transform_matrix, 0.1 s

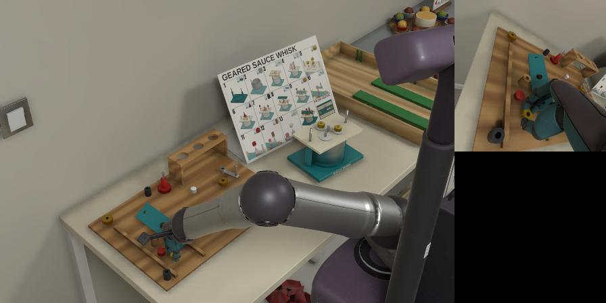R 534 236 37, 0 0 -100, 91 -42 0, 14, tips 15 31 124, 24 59 126, 6 61 125, -10 40 62, -21 40 56. Base. Camera -365 906 1248, 57 -55 -62, -70 -71 -1
matrix: 0.421 0.907 -0.001 0.534 0.907 -0.421 -0.004 0.236 -0.004 0.001 -1.000 0.037; gripper: 0.014; thumb: 0.015 0.031 0.124; index: 0.024 0.059 0.126; middle: 0.006 0.061 0.125; ring: -0.010 0.040 0.062; little: -0.021 0.040 0.056
base: 0.000 0.000 0.000

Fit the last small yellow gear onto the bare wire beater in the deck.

matrix: 0.413 0.911 -0.001 0.532 0.911 -0.413 -0.005 0.212 -0.006 0.001 -1.000 0.066; gripper: 0.000; thumb: 0.016 0.041 0.121; index: 0.023 0.054 0.123; middle: 0.006 0.055 0.122; ring: -0.010 0.040 0.059; little: -0.021 0.040 0.054
